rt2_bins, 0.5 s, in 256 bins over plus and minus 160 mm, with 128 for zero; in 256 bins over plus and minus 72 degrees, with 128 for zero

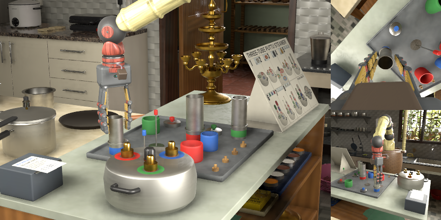R 787 249 104, -1 0 -100, -57 -82 0, 58. Base. Camera -153 1505 571, 50 -82 -26, -85 -52 -1

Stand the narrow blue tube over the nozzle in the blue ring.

0 128 128 128 128 128 128 184 128 128 128
